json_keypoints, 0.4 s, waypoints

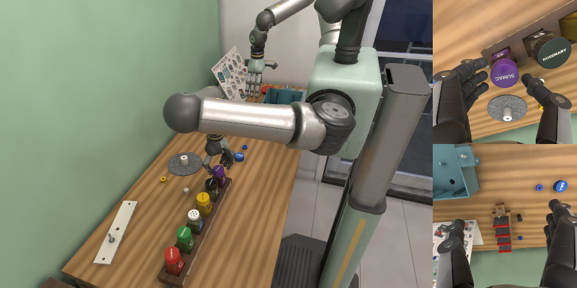R 400 -336 269, 1 0 -100, 0 100 0, 126, tips 0 -75 145, 23 74 147, 0 74 147, -23 74 147. L 430 103 120, -1 0 -100, 52 86 0, 53, tips 0 36 145, 23 -34 147, 0 -35 147, -23 -34 146. Base. Camera 93 856 859, 33 -73 -60, -93 -37 -5
{"right": {"points": [399.2, -335.9, 388.9, 400.1, -409.1, 269.0, 400.1, -263.0, 268.8], "thumb": [0.0, -75.3, 145.1], "index": [23.0, 73.7, 146.7], "middle": [0.0, 73.6, 146.7], "ring": [-23.0, 73.6, 146.7]}, "left": {"points": [431.1, 102.8, 240.3, 449.3, 134.5, 120.2, 411.5, 71.6, 120.3], "thumb": [0.0, 36.1, 145.0], "index": [23.0, -34.1, 146.5], "middle": [0.0, -35.0, 146.6], "ring": [-23.0, -33.9, 146.4]}, "base": [0.0, 0.0, 0.000]}

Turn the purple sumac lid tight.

{"right": {"points": [400.8, -335.8, 388.9, 400.6, -408.8, 268.9, 400.4, -262.7, 269.0]}, "left": {"points": [430.4, 102.5, 237.9, 446.3, 132.9, 117.9, 412.9, 72.7, 118.0], "thumb": [0.0, 32.6, 145.0], "index": [23.0, -30.6, 146.5], "middle": [0.0, -31.5, 146.6], "ring": [-23.0, -30.4, 146.4]}, "base": [-0.7, -0.1, 0.000]}
